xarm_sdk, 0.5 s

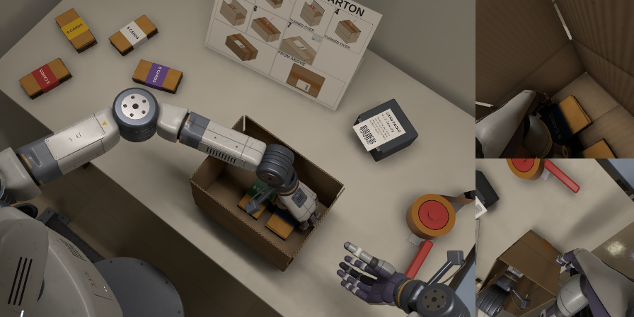R 555 -327 247, -20 96 -21, 5 -20 -98, 96, tips 15 -12 123, 21 105 125, 4 106 126, -13 107 122, -28 104 102. L 571 -157 30, -3 15 -99, -20 97 15, 74, tips 15 -2 125, 21 -92 125, 4 -92 125, -13 -92 122, -27 -93 108. Base. Camera 273 -303 1317, 22 25 -94, 76 -65 0
right.set_servo_cartesian([554.7, -326.7, 246.9, -101.9, -0.2, 12.1])
right.set_gripper_position(850)
right.move_thumb(14.8, -12.3, 122.7)
right.move_index(21.3, 104.5, 124.6)
right.move_middle(4.0, 105.9, 125.5)
right.move_ring(-12.6, 106.8, 121.7)
right.move_little(-27.7, 104.0, 102.4)
left.set_servo_cartesian([571.3, -156.9, 30.2, 171.1, -0.1, -168.2])
left.set_gripper_position(659)
left.move_thumb(14.8, -2.3, 124.6)
left.move_index(21.2, -91.8, 125.5)
left.move_middle(3.6, -91.8, 125.4)
left.move_ring(-12.6, -91.8, 121.8)
left.move_little(-27.0, -92.7, 107.5)
base.move(0.0, 0.0, 0.0)

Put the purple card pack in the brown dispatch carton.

right.set_servo_cartesian([554.6, -326.6, 247.1, -101.9, -0.2, 12.1])
right.move_thumb(15.2, -12.4, 123.0)
right.move_index(21.3, 105.8, 124.5)
right.move_middle(4.1, 106.2, 125.5)
right.move_ring(-12.5, 107.0, 121.6)
right.move_little(-27.7, 103.8, 102.6)
left.set_servo_cartesian([572.1, -156.6, 158.3, 171.1, -0.1, -168.2])
left.set_gripper_position(658)
left.move_thumb(14.6, -2.5, 124.7)
left.move_index(21.1, -92.1, 125.4)
left.move_ring(-12.5, -92.0, 121.7)
left.move_little(-27.1, -92.8, 107.5)
base.move(0.0, -0.1, 0.0)
